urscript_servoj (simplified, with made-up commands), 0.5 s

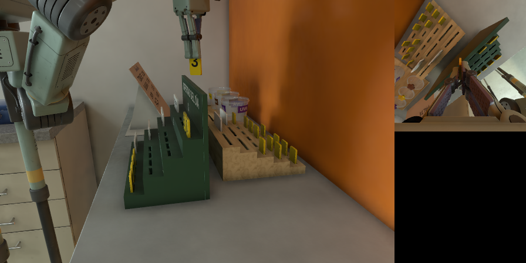R joints 64 123 -58 99 -51 110 98, 606 -2 331, 2 0 -100, -71 -70 -2, 4. Torso joints 617. Base. Camera 504 -763 359, 13 95 -30, 99 -14 -4
servoj([1.1093, 2.1419, -1.0037, 1.7316, -0.8830, 1.9227, 1.7177])
rq_move(247)
set_torso([0.617])
set_base([0.000, 0.000, 0.0000])

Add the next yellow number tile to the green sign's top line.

servoj([1.2519, 2.0421, -0.9449, 1.9449, -0.8840, 1.8847, 2.3860])
rq_move(255)
set_base([0.000, 0.000, -0.0004])
